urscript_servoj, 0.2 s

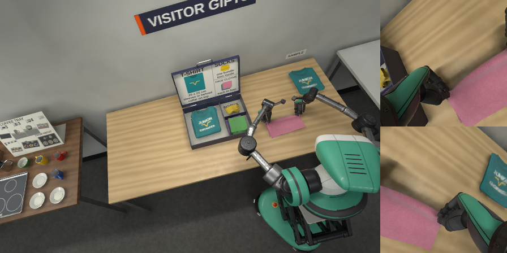R joints 84 33 -65 84 70 -94 51, 568 -117 843, -49 13 -86, 86 -5 -50, 0, tips 17 39 125, 22 51 126, 4 48 125, -12 47 122, -28 49 110. L joints 107 31 -97 79 92 -77 48, 575 92 844, -50 -7 -86, -87 5 50, 0, tips 16 -36 125, 21 -49 125, 4 -48 124, -13 -46 121, -28 -49 109. Torso joints 167. Base. Camera -97 583 2270, 48 4 -87, -21 -96 -16
servoj([1.4607, 0.5810, -1.1284, 1.4596, 1.2166, -1.6416, 0.8913]) # right
rq_move(255) # right
set_thumb([0.017, 0.039, 0.125]) # right
set_index([0.022, 0.051, 0.126]) # right
set_middle([0.004, 0.048, 0.125]) # right
set_ring([-0.012, 0.047, 0.122]) # right
set_little([-0.028, 0.049, 0.110]) # right
servoj([1.8598, 0.5420, -1.6999, 1.3803, 1.6039, -1.3407, 0.8329]) # left
rq_move(255) # left
set_thumb([0.016, -0.036, 0.125]) # left
set_index([0.021, -0.049, 0.125]) # left
set_middle([0.004, -0.048, 0.124]) # left
set_ring([-0.013, -0.046, 0.121]) # left
set_little([-0.028, -0.049, 0.109]) # left
set_torso([0.167])
set_base([0.000, 0.000, 0.0000])

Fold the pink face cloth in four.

servoj([1.4617, 0.5646, -1.1341, 1.4310, 1.2119, -1.6494, 0.9068]) # right
set_thumb([0.019, 0.070, 0.110]) # right
set_index([0.019, 0.031, 0.117]) # right
set_middle([0.004, 0.041, 0.121]) # right
set_little([-0.028, 0.050, 0.110]) # right
servoj([1.8444, 0.5093, -1.6963, 1.3166, 1.6131, -1.3455, 0.7747]) # left
set_thumb([0.019, -0.071, 0.109]) # left
set_index([0.019, -0.032, 0.117]) # left
set_middle([0.005, -0.042, 0.121]) # left
